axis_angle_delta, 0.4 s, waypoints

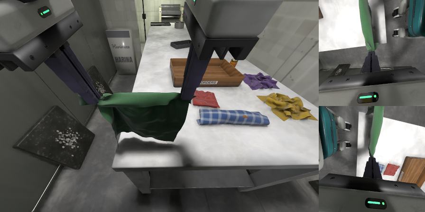R 343 -63 281, 17 0 -98, 98 0 17, 2. L 341 156 271, 17 0 -98, -98 0 -17, 2. Base. Head 0 45. Camera 151 0 429, 71 0 -71, 0 -100 0

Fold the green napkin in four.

right position: 0.7 0.2 -1.4; rotation: -0.97 -0.24 -0.01 0.3; gripper: 0.0
left position: 0.6 0.2 -2.2; rotation: 0.40 -0.42 0.82 0.4; gripper: 0.0
base: 0.0 0.0 0.0
head: -0.1 0.0
